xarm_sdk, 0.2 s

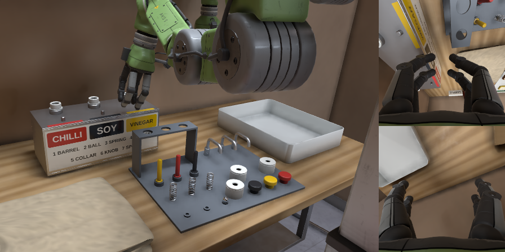R 718 -233 257, 0 0 -100, 39 92 0, 126, tips 18 -74 147, 18 74 147, -18 74 147, -18 -74 147. L 528 163 205, 7 24 -97, -97 23 -2, 26, tips 18 21 146, 18 -21 147, -18 -21 146, -18 20 146. Base. Camera -247 537 501, 74 -55 -39, -57 -82 6
right.set_servo_cartesian([717.7, -233.2, 257.4, 179.9, -0.2, 157.3])
right.set_gripper_position(850)
right.move_thumb(18.4, -73.8, 146.7)
right.move_index(18.4, 73.7, 146.7)
right.move_middle(-18.4, 73.7, 146.7)
right.move_ring(-18.4, -73.7, 146.7)
left.set_servo_cartesian([528.1, 162.8, 205.3, -179.1, 14.4, -103.0])
left.set_gripper_position(175)
left.move_thumb(18.5, 21.3, 146.5)
left.move_index(18.4, -20.7, 146.6)
left.move_middle(-18.4, -20.6, 146.2)
left.move_ring(-18.4, 20.3, 146.1)
base.move(0.0, 0.0, 0.0)

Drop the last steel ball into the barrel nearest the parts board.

right.set_servo_cartesian([717.9, -233.1, 257.2, 179.9, -0.2, 157.3])
left.set_servo_cartesian([477.9, 143.5, 187.7, -180.1, 14.0, -101.2])
left.set_gripper_position(178)
left.move_thumb(18.5, 21.8, 146.5)
left.move_index(18.4, -20.8, 146.5)
left.move_middle(-18.4, -20.3, 146.1)
left.move_ring(-18.4, 20.4, 146.1)
base.move(0.1, 0.0, 0.0)
